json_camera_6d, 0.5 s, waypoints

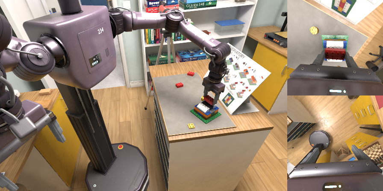R -228 137 355, 7 78 62, -44 58 -69, 110. L 378 19 936, 8 78 62, 46 53 -72, 63. Base. Camera 1557, -8 -78 -62
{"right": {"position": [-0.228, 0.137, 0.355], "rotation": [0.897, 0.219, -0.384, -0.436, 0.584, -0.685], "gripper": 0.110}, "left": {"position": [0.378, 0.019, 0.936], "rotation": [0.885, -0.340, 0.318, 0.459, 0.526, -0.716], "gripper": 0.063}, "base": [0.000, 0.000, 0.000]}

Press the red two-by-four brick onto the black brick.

{"right": {"position": [-0.228, 0.136, 0.356], "rotation": [0.897, 0.218, -0.385, -0.436, 0.584, -0.685], "gripper": 0.110}, "left": {"position": [0.375, 0.039, 0.924], "rotation": [0.851, -0.375, 0.367, 0.520, 0.503, -0.691], "gripper": 0.049}, "base": [0.000, 0.000, 0.000]}
